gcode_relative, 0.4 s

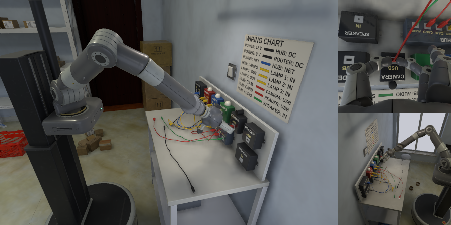R 841 -57 176, 77 24 -60, -27 96 3, 9, tips 0 -19 158, 30 94 176, 0 14 161, -30 100 174. Camera 506 -860 671, 4 89 -45, 100 -4 -1

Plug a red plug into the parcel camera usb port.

G91 G1 X-4.0 Y-1.0 Z6.4 A-0.2 B0.3 C0.0 S19.7
M100 (thumb) 0.0 -10.2 3.0
M100 (index) 0.0 4.9 -2.4
M100 (middle) 0.0 14.5 3.8
M100 (ring) 0.0 2.8 -1.7
